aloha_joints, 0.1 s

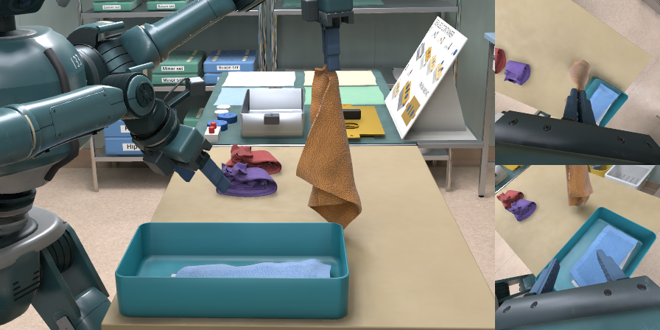R joints 98 32 -90 121 -92 50 -165, 373 59 185, 13 64 -75, 98 -20 0, 70. L joints 132 51 -108 85 111 -107 77, 465 323 327, 4 4 -100, 69 -72 -1, 4. Torso joints 366. Base. Camera 1017 -852 576, -50 81 -32, 85 52 -3
[2.303, 0.885, -1.888, 1.481, 1.942, -1.866, 1.335, 0.04, 1.702, 0.554, -1.565, 2.115, -1.606, 0.875, -2.884, 0.63, 0.366, 0.000, 0.000, 0.000]

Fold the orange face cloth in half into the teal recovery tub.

[2.352, 0.918, -1.901, 1.526, 1.984, -1.888, 1.280, 0.05, 1.705, 0.553, -1.562, 2.115, -1.602, 0.877, -2.884, 0.64, 0.365, 0.000, 0.000, 0.000]
